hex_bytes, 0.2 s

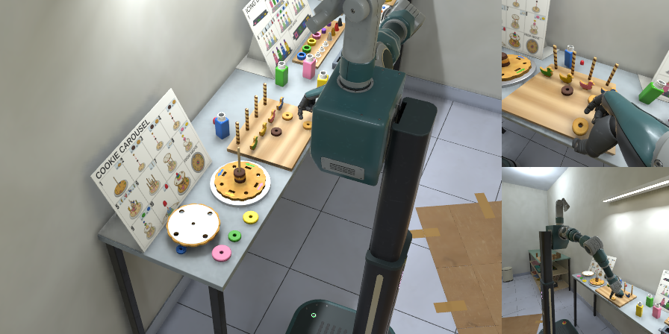R 175 1479 1667, -19 91 -38, -90 0 44, 34, tips 15 13 124, 15 81 125, 7 44 74, -10 40 66, -21 39 59. Base. Camera 1530, -2 72 70, 100 2 0

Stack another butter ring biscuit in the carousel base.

7C78308A0800800800A35800800800800800800800800800800800800800800800800800800
